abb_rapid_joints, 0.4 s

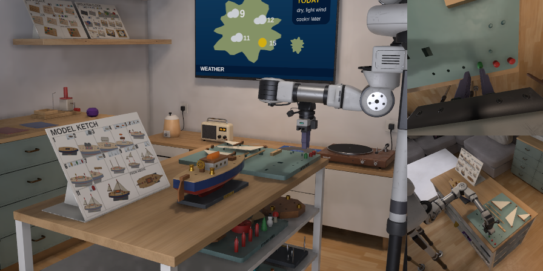R joints -14 93 97 110 89 83 -96, 599 -304 78, -1 0 -100, 2 -100 0, 22. Torso joints 632. Base. Camera -154 1639 521, 54 -82 -19, -83 -55 0
MoveAbsJ [-14.1,93.0,96.7,109.6,89.1,82.8,-96.5], vmax, fine, tool0;
g_MoveTo 21.6;
Set_torso [632.4];
Set_base [0.0,0.0,0.0];

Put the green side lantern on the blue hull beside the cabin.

MoveAbsJ [-11.8,91.8,98.1,108.2,90.6,81.6,-97.6], vmax, fine, tool0;
Set_base [0.2,-0.2,0.0];
